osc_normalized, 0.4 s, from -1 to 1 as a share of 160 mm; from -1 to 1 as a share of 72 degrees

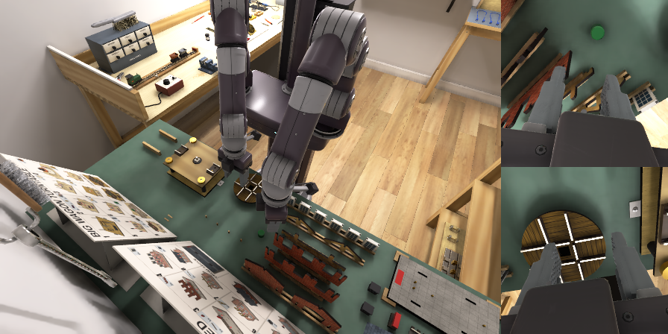R 354 30 860, 0 -1 -100, 0 -100 1, 54. L 433 217 892, -1 -1 -100, -81 -58 1, 39. Base. Camera 731 349 1508, -52 -36 -77, -58 82 1

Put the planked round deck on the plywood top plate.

[-0.010, 0.220, -0.071, 0.000, 0.000, 0.000, -0.15, 0.013, 0.050, 0.003, -0.001, 0.002, -0.051, 0.17, 0.000, 0.000, 0.000]
